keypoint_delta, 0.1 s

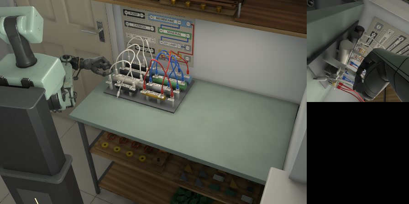R -295 1120 1583, 79 20 -58, 59 1 81, 0, tips 22 48 130, 25 64 131, 8 55 76, -13 52 68. Base. Camera 1249, -3 65 76, 100 4 0

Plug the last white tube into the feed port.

R499494500498515502498514502t505525483i505477484m500500499r500500499 B500500500
